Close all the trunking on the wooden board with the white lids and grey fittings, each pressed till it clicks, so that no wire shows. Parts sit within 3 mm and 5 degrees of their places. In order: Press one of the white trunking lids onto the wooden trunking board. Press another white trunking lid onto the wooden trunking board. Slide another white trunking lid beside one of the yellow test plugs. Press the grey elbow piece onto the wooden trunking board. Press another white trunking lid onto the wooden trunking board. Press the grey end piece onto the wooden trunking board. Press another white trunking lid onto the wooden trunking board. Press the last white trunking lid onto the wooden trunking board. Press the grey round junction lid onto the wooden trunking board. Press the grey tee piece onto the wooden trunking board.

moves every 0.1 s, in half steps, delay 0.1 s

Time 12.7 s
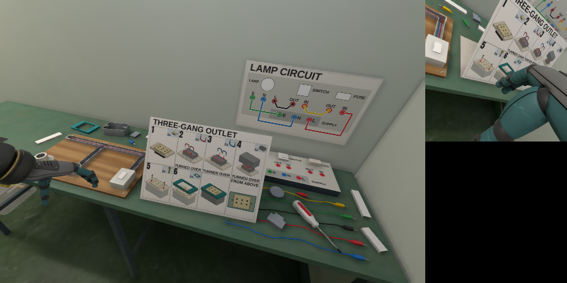C535 R419598328500600500576500566081t513490603i518589604m503590605e331564278

hold
R491504513500494500500t500506501i500494501m500494500
R474510534500488500500t500511501i500489501m500488500
R447520565500476500500t500511501i500488501m500488500
R422530593500464500500t500512500i500489500m500488500
R404536615500456500500t500511500i500489500m500488500
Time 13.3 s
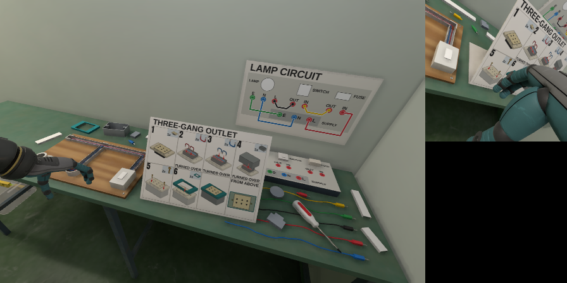C535 R414601334500600500570500572065t513500605i518577606m503578605e330564278

R397540625502452501500t500505500i500498500m500498500
R393542630502452501500t501519498i500489499m500494499
R393542630502450501500t500504500i500497500m500497500
R392542631502450501500t501512499i500491499m500494499
R390542631502450501500t500495500i500502500m500498500
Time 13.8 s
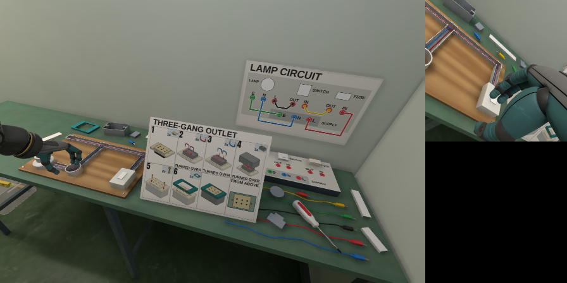C535 R393609360500600500542500591038t513516604i518566605m503568605e329564279

R390542631502450501500i500502500
R393542630502450501500
R393542630502450501500
R392542631502450501500
R392542631502450501500
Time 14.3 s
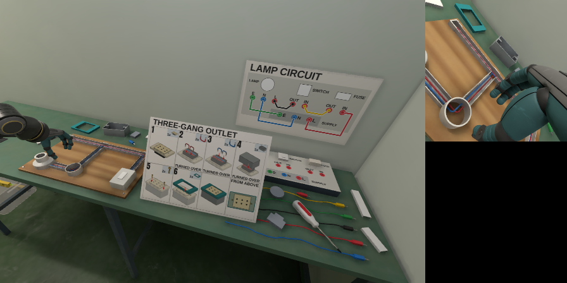C535 R370617387500600500508500600042t513512604i518567605m503567605e334565290

R392540631502450501500
R394540628502452501500
R398540623504454502500
R413534606504460502500
R433526585504468500500
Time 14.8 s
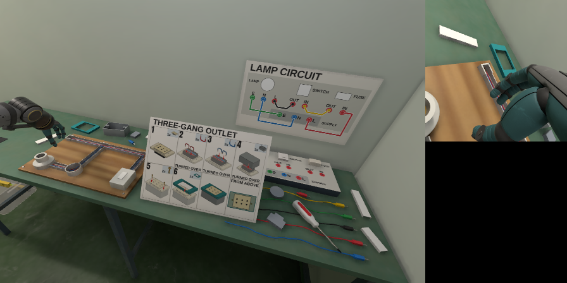C535 R348626413500600500474500596043t513512604i518567605m503567605e340572310

R457516555503478499500
R479508528
R493502510
hold
hold
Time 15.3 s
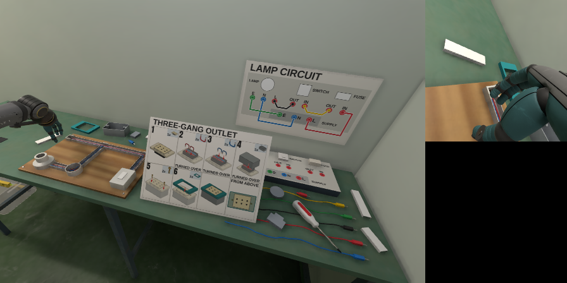C535 R340629422500600501462499592043t513512604i518567605m503567605e342579321

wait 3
R504498497
hold
hold
R503498499
hold
R503498499
hold
B501500501
B505497508
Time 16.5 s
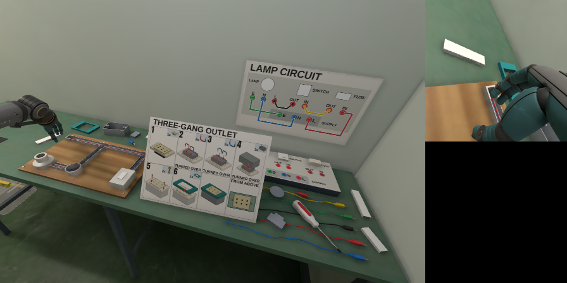C535 R341629422500600501462499592043t513512604i518567605m503567605e342579321

B512492520
B521486533
B530482546
B537479557
B542476565
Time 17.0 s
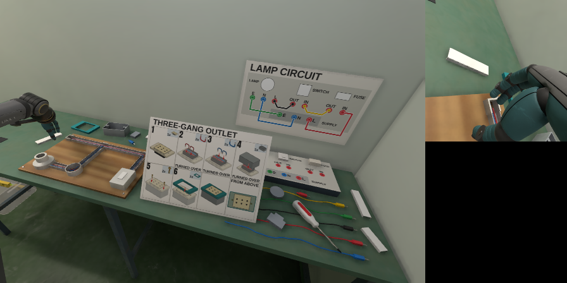C535 R335628426500600502452498587043t513512604i518567605m503567605e347579325

B546473571
B549472575
B550472577
B548473575
B545474570
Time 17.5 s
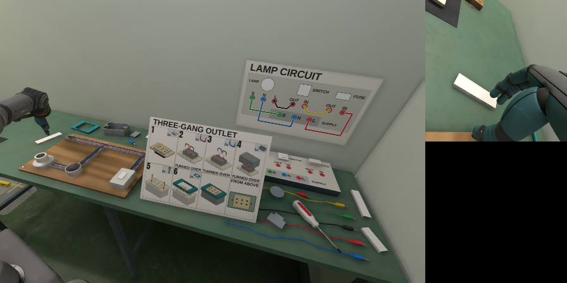C535 R321629433499600501430499571043t513512604i518567605m503567605e359579338

B541477563
B535480555
B528483544
B520488531
B511493518
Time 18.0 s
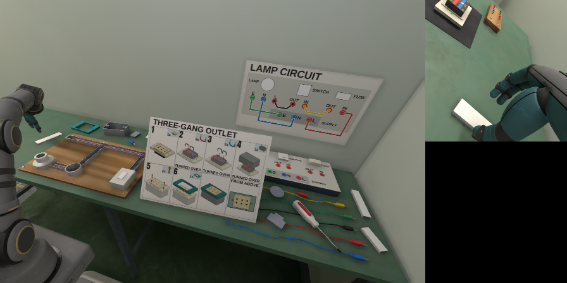C535 R309629435499600501417499556043t513512604i518567605m503567605e366579351

B507498506
B513500500
B523500499
B527500500
B518500500
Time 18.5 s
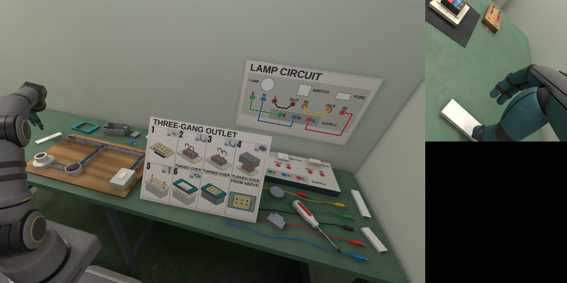C535 R310629442499600501416498554043t513512604i518567605m503567605e368579358

hold
hold
hold
hold
hold
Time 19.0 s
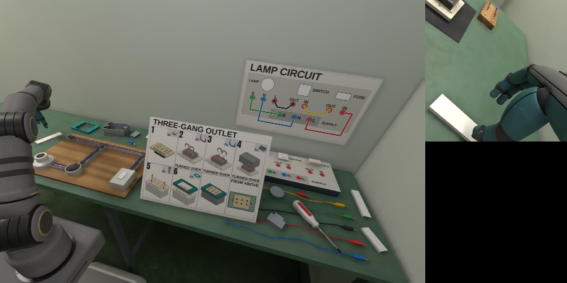C535 R310629445499600501416499554043t513512604i518567605m503567605e369579362

hold
R502526501
R499554502
R499578502499498502500
R499584502
R500572500
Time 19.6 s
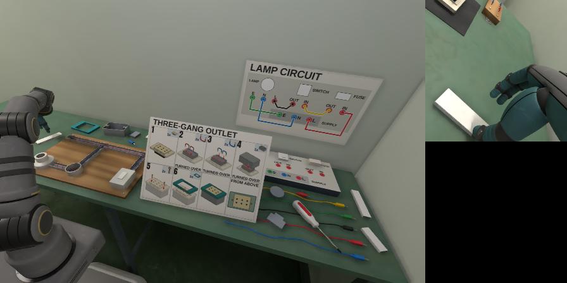C535 R310637445499600501415498553043t513512604i518567605m503567605e369580363

R500554500
R501532498
hold
hold
R502500501
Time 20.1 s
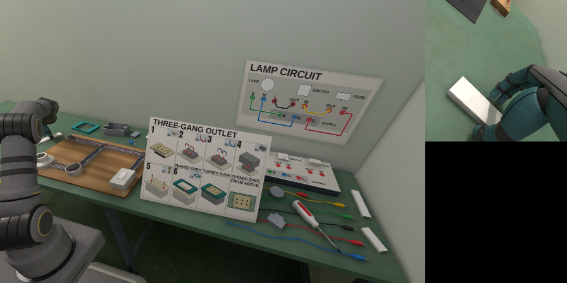C535 R310646445498600501415498553043t513512604i518567605m503567605e370582365

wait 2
R502500501t500503500i500498500
R502502501t500513499i500492499m500496500
R502506501t500504500i500498500m500499500
R502508501t501513498i500491499m500495499
R502510501t500495501i500502501m500500501
R503510499m500500501
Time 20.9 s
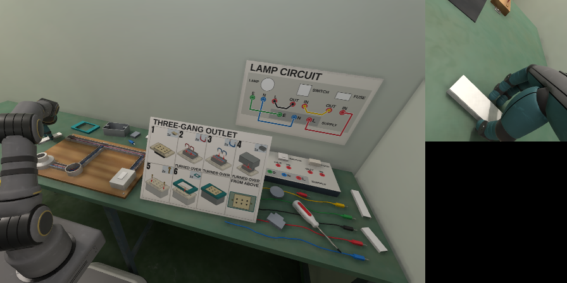C535 R310647445498600501415498553031t513520604i518562605m503564605e369582366

R503510499t499491501i500505500
R503498499t499492501i500502500
Rt499491501
Rt499491501
Rt500493500
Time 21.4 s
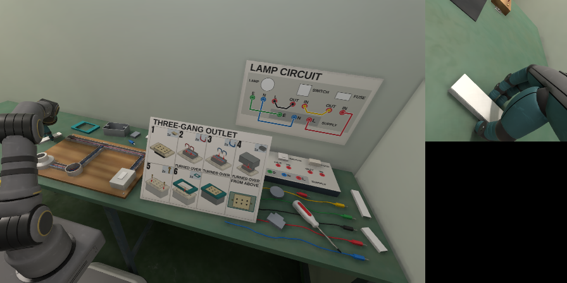C535 R309648445498600501415498553036t513516605i518565606m503564606e369582366

hold
R502500501t500497500
Rt500504500i500495500m500495500
R503500499t500506500i500494500m500494500
Ri500494500m500494500
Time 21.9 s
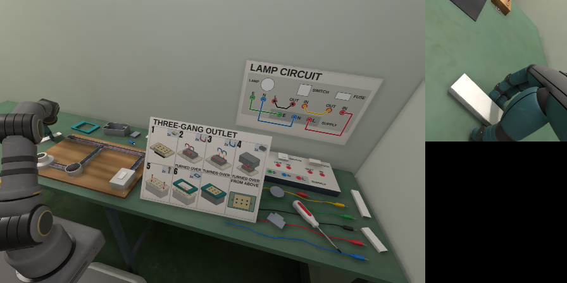C535 R310648445498600501415498553041t512510605i518564606m503563606e369582366

Rt500506500i500494500m500494500
R500500500501498498500t500506500i500494500m500494500
Ri500494500m500494500
R500492500t500506500i500494500m500494500
R502468501t500501499i500493499m500499499
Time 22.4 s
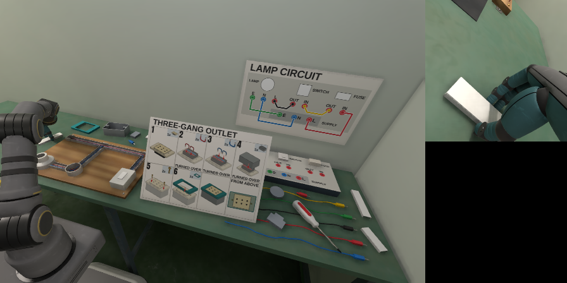C535 R310648445499600501415499553026t512516605i518554606m503554606e369582366

R507436499499504502500t501507499i500496499m500498499
R521400493500514500500t501513497i500494497m500496497
R546388485498530499500t502520496i499492497m500495498
R576412473496550498500t502518496i499491497
R605448465494568499500i499490497m500494498
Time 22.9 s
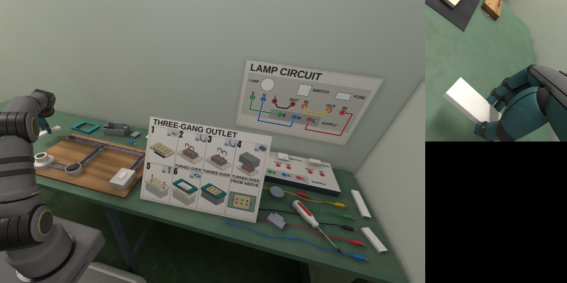C535 R312635444499600501419499558023t513517604i518552605m503553605e370578361

R623478461494580499500
R631492458493586501500t501516496
R631496456493586501500
R633498457491586500500
R633500457491586500500
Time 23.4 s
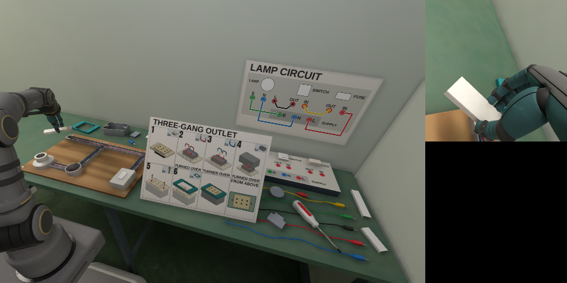C535 R335628436499600497460502591023t513518604i517553606m503553605e375568342

R633500457493588501500
R633500457494588504500
R633500457494588504500
R633500457494588504500
R633500457494588504500
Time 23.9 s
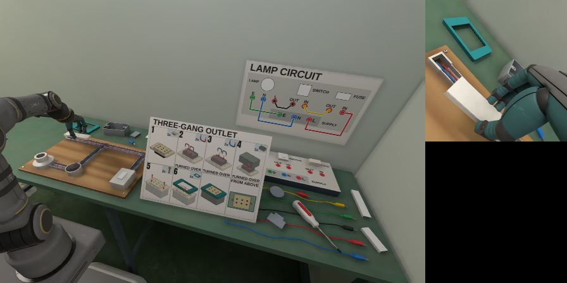C535 R362628427493600494520507598023t513518604i517553606m503553605e381564329

R633500457496586504500t500516496i500489496
R634500455496586504500
R634500455497588505500
R632500454497588505500
R632500454497588505500
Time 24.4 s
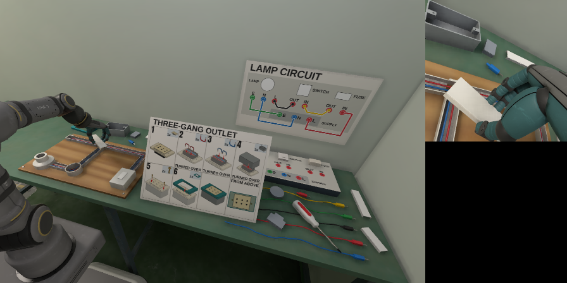C535 R389628419486599498572512568023t512517604i518552605m503553605e384564323

R632500454499586506500
R632500454499586506500
R630502455501586507500
R624508457502584505500
R611518462502574505500
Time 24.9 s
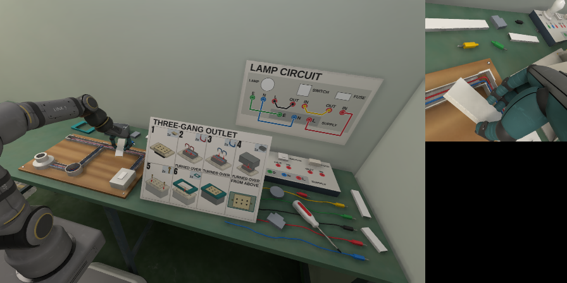C535 R416628410482598508597517514023t512517604i518552605m503553605e384564324

R579534472503552504500
R546540485501530503500
R519532494
hold
R503506499
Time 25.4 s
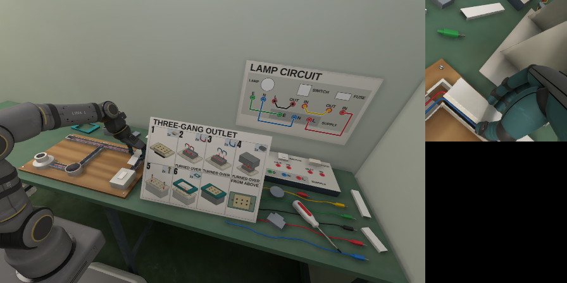C535 R431634405483597515596520480023t512517604i518552605m503553605e385564329

hold
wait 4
R499502502
hold
hold
hold
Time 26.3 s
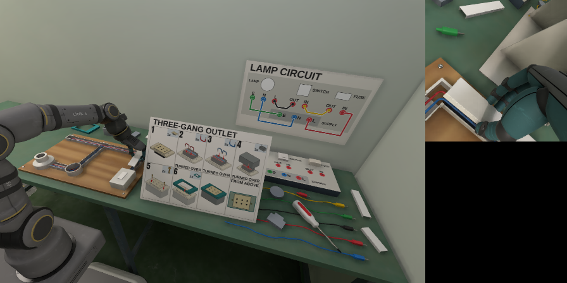C535 R431635405483597515596520479023t512517604i518552605m503553605e385564329

R502500496500506500500
R503502495499510502500
R503514495
R502528496
R502532496
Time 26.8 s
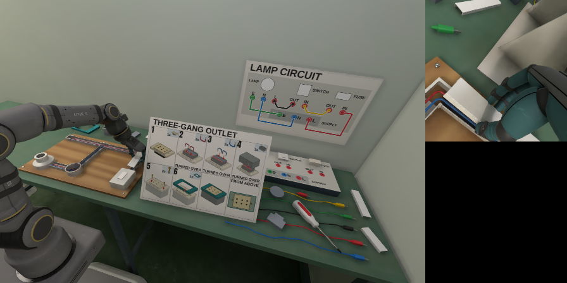C535 R431636404483597516595521475023t512517604i518552605m503553605e385565330

R501528498500502500500
R499518497501512498500
R496510498498518495500
R494506499495516484500
R491504500491506473500
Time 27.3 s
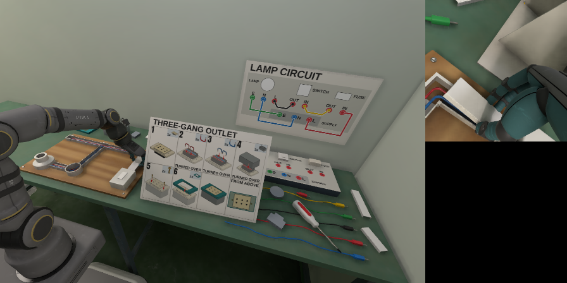C535 R431641403486598516593519469023t512517604i518552605m503553605e385565332

R489504499488496470500t502517497m501494498
R490504497487492471500
R494508499487492482500
R499510502485492495500
R500510504484496501500
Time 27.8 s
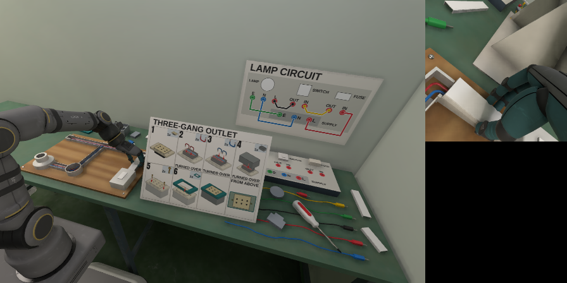C535 R429642403503600508596500470023t512517605i518552605m504553606e384565333

R502510505485498504500
hold
hold
hold
Rt503517496
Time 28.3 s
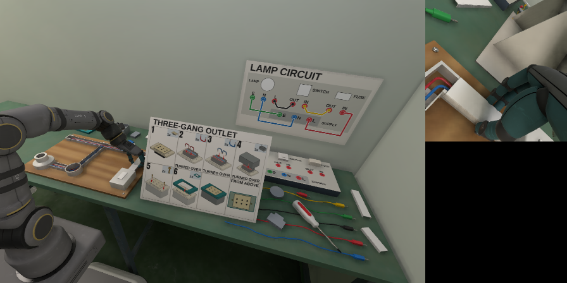C535 R429643403501600500596499472023t512517605i518552605m504553605e384566338

hold
hold
R502508501t503525493i498485495m500492497
R502512501t503529490i498483493m500490496
R502516501
R500518500t504529490
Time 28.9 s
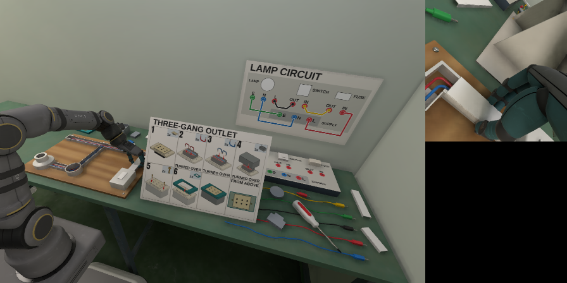C535 R429643403501600501596499472022t512518605i517552605m504553605e384566338

R500520500
R500520500
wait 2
R500514500500500500500t502522494i501487495m500493497
R500508500t501508499i501496499m500498500
R500504500t500499500i500501500m500501500
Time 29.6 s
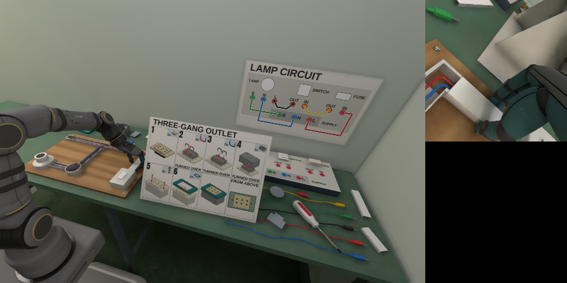C535 R429644403502600501596499472022t512517604i516551605m503552605e384566338

R502500501t500499500i499501500m500501500
R502498501t500499500i499502500m500502500
R502490501t500498500i499502500m500502500
R500470500t501496500i500507500m500507500
R502446505500496500500t501492499i501513500m500512500
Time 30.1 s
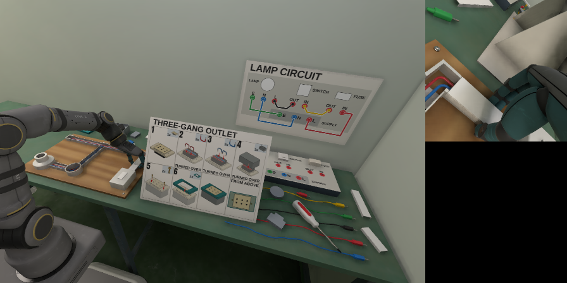C535 R430644403502600501596499472027t511514605i515554605m503555605e384566338

R506422523500480500500t501495500i502511500
R513412545500462500500t501499500i502507500m500507500
R520432568500440500500t500502500
R524460586500426500500i501501500
R528484597499416497500t500502500
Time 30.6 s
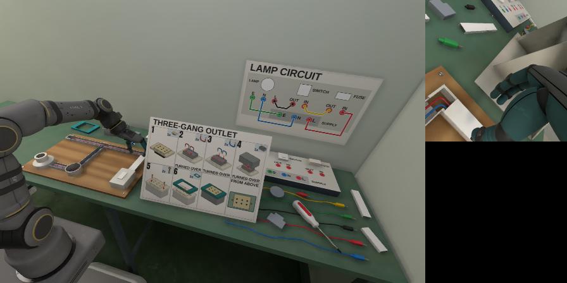C535 R431630409501600501599499489044t513510604i517566605m503567605e384565335

R530496602499412497500
R531500603501410498500
R531500603501410498500
R531500603503410499500
R531500603503410499500
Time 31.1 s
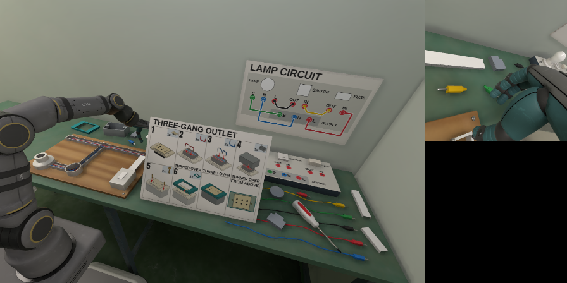C535 R436628429501600500588499548043t513511604i518567605m503567605e386567342

R533500604503410499500
R534504602503412499500
R530526593504420500500
R526548578504432500500
R517562551504454502500
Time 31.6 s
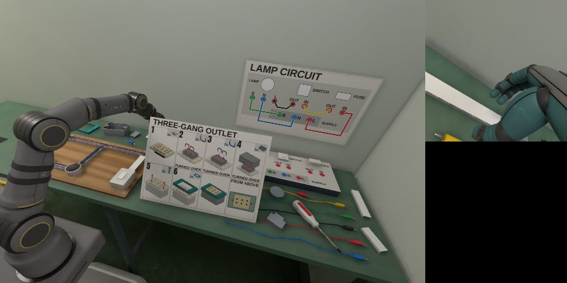C535 R442629450501600500543499590043t513512604i518567605m503567605e398575355

R511562528
R504546509
hold
R500510500
hold
